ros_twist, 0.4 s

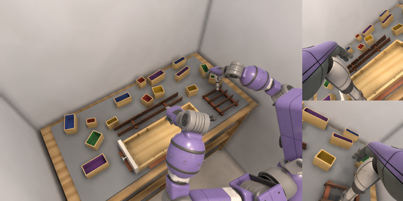R 681 -64 182, 0 0 -100, 100 -7 0, 96, tips 15 -12 123, 24 105 124, 6 106 125, -10 40 66. L 443 339 358, 0 0 -100, -100 0 0, 96, tips 15 12 123, 23 -106 124, 6 -106 125, -10 -41 66. Base. Camera 115 612 1104, 53 -25 -81, -43 -90 0

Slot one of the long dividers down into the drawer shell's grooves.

right_twist: {linear: {x: 0.000, y: 0.000, z: 0.000}, angular: {x: 0.00, y: 0.00, z: 0.00}}
right_gripper: {position: 0.096}
right_thumb: {thumb_x: 0.000, thumb_y: 0.000, thumb_z: 0.000}
right_index: {index_x: 0.000, index_y: 0.000, index_z: 0.000}
right_middle: {middle_x: 0.000, middle_y: 0.000, middle_z: 0.000}
right_ring: {ring_x: 0.000, ring_y: 0.000, ring_z: 0.000}
left_twist: {linear: {x: 0.000, y: 0.000, z: 0.000}, angular: {x: 0.00, y: 0.00, z: 0.00}}
left_gripper: {position: 0.096}
left_thumb: {thumb_x: 0.000, thumb_y: 0.000, thumb_z: 0.000}
left_index: {index_x: 0.000, index_y: 0.000, index_z: 0.000}
left_middle: {middle_x: 0.000, middle_y: 0.000, middle_z: 0.000}
left_ring: {ring_x: 0.000, ring_y: 0.000, ring_z: 0.000}
cmd_vel: {linear: {x: 0.014, y: 0.021}, angular: {z: 0.042}}
